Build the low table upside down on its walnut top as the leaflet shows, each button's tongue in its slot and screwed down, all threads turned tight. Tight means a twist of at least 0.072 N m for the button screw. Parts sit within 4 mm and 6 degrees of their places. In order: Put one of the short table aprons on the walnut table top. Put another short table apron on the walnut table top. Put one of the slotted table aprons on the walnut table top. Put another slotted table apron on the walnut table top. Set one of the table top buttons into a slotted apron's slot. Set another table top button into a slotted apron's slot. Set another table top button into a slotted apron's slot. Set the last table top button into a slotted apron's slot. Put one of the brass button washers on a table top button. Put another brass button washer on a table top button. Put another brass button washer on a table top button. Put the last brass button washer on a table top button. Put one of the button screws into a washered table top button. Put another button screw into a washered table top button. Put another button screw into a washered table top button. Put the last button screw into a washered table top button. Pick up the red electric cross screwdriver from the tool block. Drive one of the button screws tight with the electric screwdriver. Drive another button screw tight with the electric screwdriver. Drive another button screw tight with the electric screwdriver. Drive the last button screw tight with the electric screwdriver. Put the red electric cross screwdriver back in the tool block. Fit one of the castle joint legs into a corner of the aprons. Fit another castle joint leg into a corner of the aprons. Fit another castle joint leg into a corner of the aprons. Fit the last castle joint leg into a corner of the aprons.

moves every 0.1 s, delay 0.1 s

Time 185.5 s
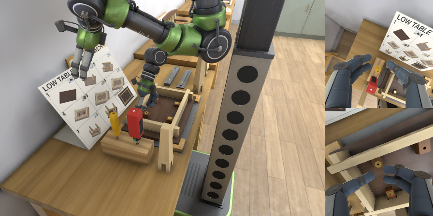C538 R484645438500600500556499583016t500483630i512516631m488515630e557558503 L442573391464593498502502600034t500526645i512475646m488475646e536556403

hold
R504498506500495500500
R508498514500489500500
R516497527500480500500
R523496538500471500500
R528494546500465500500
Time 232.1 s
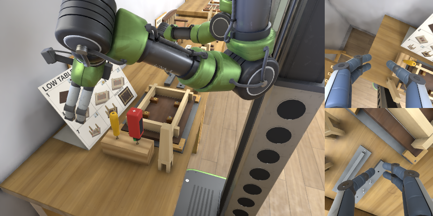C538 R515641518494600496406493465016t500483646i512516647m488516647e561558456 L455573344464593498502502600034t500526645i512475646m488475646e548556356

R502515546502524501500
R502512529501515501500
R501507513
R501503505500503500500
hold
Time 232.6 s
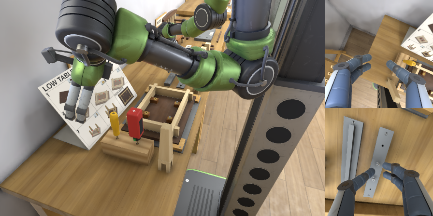C538 R516648537491600500400491498016t500483646i512516647m488516647e549555473 L455573345463593498502502600034t500526645i512475646m488475646e548556356

R500499500
hold
hold
hold
R501503498501500501500
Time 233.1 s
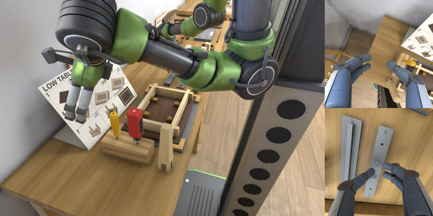C538 R516648538492600500400492498016t500483646i512516647m488516647e549554474 L455573344464593498502502600034t500526645i512475646m488475646e548556356

R501507498
R501512498
R500513499
R500511499
R500508499
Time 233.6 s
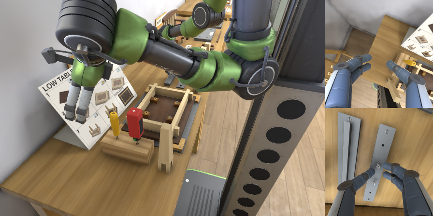C538 R516652537491600500400491498016t500483646i512516647m488516647e548554475 L455573344463593498502502600034t500526645i512475646m488475646e548556356

hold
hold
R501500499
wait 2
Rt500505500i500495500m500495500
hold
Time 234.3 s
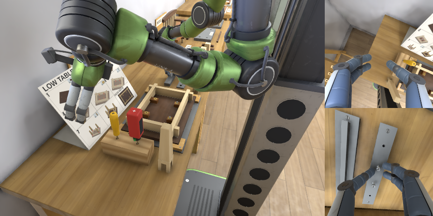C538 R516654537491600500400491498016t500483646i512516647m488516647e547554476 L455573344463593498502502600034t500526645i512475646m488475646e548556356

Rt500505500i500495500m500495500
R501499500t500505500i500495500m500495500
Rt500505500i500495500m500495500
Rt500505500i500495500m500495500
Rt500502499i500498499m500499500
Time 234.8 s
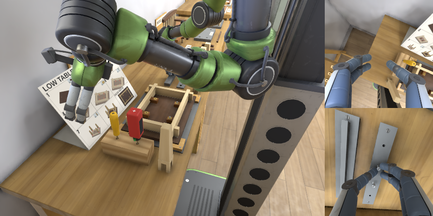C538 R516654537491600500400491498003t500490646i512510647m488509647e547554476 L455573344464593498502502600034t500526645i512475646m488475646e548556356

Rt500503498i500496498m500499499
hold
Rt500504498i500494498m500498499
Rt500504499
hold
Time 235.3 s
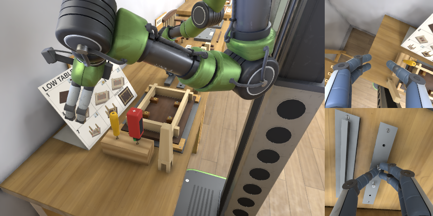C538 R516654537491600500400491498000t500491645i512510647m488506646e547554476 L455573344464593498502502600034t500526645i512475646m488475646e548556356

R500498499
R500496499
R500494499
R501493499
R501494499
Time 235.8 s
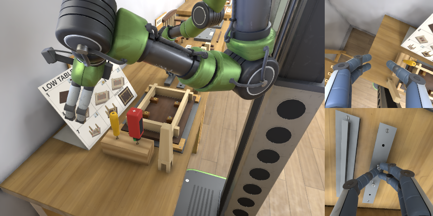C538 R515653537491600500400491498000t500492645i512510647m488505646e548554475 L455573344464593498502502600034t500526645i512475646m488475646e548556356

hold
hold
R501499500
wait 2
R500495499
R500490499
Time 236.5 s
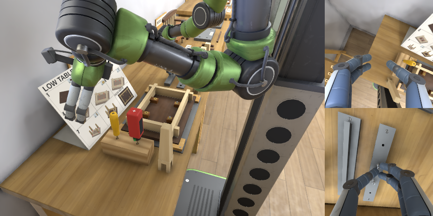C538 R516651537491600500400491498000t500492645i512510647m488505646e548554475 L455573344464593498502502600034t500526645i512475646m488475646e548556356

R501483499
R501479498
R501480491500503500500
R501483481500507500500
R500483464500514501500
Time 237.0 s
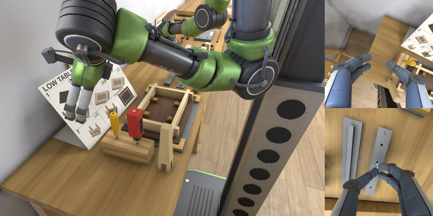C538 R516645537491600501400491499000t500492645i512510647m488505646e550555472 L455573344463593498502502600034t500526645i512475646m488475646e548556356

R496479450501521502500
R489475440503526506500
R482473436505529510500
R474476436505532513500
R468481438503534514500
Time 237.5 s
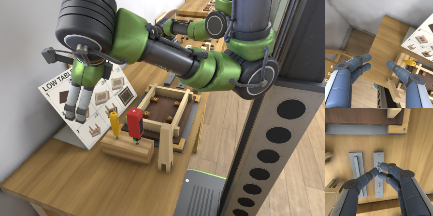C538 R512636517487599508405485528000t500492645i512510647m488505646e561558457 L455573344464593498502503600034t500526645i512475646m488475646e548556356

R465489438498536510500
R465496437494538506500
R469500434490538500500
R475502430487537495500
R479502427487536492500
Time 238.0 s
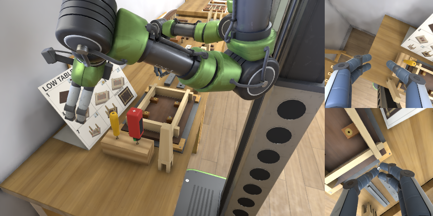C538 R498632491482597516434476571000t500492645i512510647m488505646e569558450 L455573344464593498502502600034t500526645i512475646m488475646e548556356

R481502425489536491500
R480503425492536493500
R480505425495537496500
R481507427498537499500
R484510431499535500500
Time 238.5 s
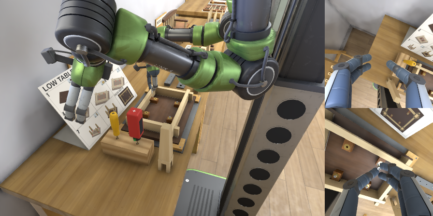C538 R489633460499600509477491597000t500492645i512510647m488505646e568558452 L455573344464593498502502600034t500526645i512475646m488475646e548556356

R489516445499528501500
R493521462499520502500
R496521479
R498518491
R499511498
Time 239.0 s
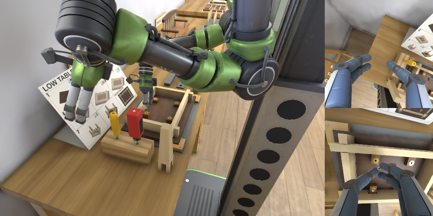C538 R485639439502600509514491599000t500492645i512510647m488505646e569558453 L455573344464593498502502600034t500526645i512475646m488475646e548556356

R500505500
hold
hold
hold
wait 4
R501501499504500501500
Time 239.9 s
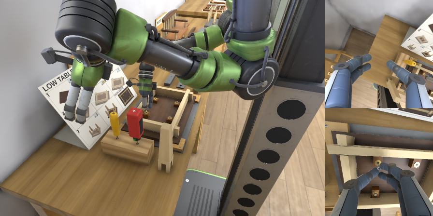C538 R484642438501600509515491598000t500492645i512510647m488505646e568558453 L455573344464593498502502600034t500526645i512475646m488475646e548556356

R502502498507500503500
R502502498507500503500
R502502499
R501502500
R501502500
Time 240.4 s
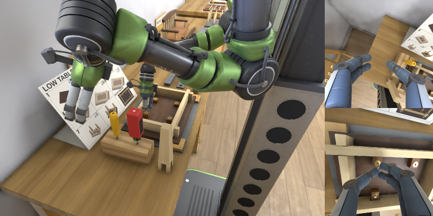C538 R484643438499599516516485598000t500492645i512510647m488505646e570558453 L455573344464593498502502600034t500526645i512475646m488475646e548556356

R501502500
R501502500
R501502500
R501502500
hold
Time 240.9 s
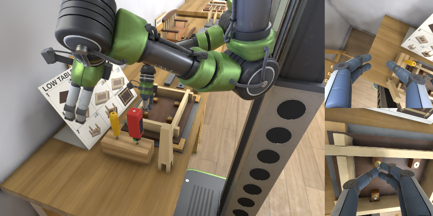C538 R484644438498599516516485598000t500492645i512510647m488505646e569558453 L455573344464593498502502600034t500526645i512475646m488475646e548556356

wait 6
R501500500
R501501500
R501503500
R501504500
R501505499
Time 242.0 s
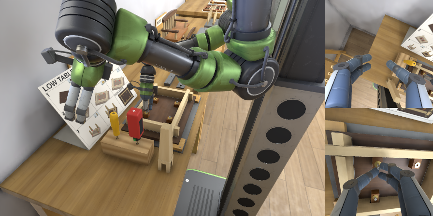C538 R485645438499599516516485598000t500492645i512510647m488505646e569558453 L455573344464593498502502600034t500526645i512475646m488475646e548556356

R500506499
R500506500
R501505500
hold
hold
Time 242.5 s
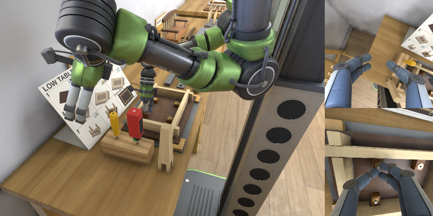C538 R485648438499599516516485598000t500492645i512510647m488505646e568558453 L455573344464593498502502600034t500526645i512475646m488475646e548556356

hold
Rt500502499i500495498
Rt500501500i500498499
Rt500499500i500501500m500501500
Rt500498500i500502500m500503500
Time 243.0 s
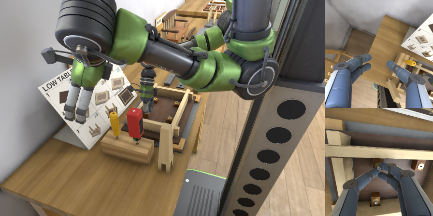C538 R485648438498599516516485598000t500491646i512511648m488505646e568558453 L455573344464593498502502600034t500526645i512475646m488475646e548556356

Rt500497500i500503500m500504500
Rt500496500i500504500m500505500
Rt500493500i500505500m500508501
Ri500503499
Ri500501499m500505501
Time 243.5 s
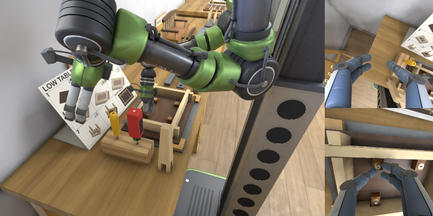C538 R485648438498599516516485598012t500485646i512516648m488512646e568558453 L455573344464593498502502600034t500526645i512475646m488475646e548556356

hold
hold
R500498500m500501500
R500495500
R501489500
R501484500
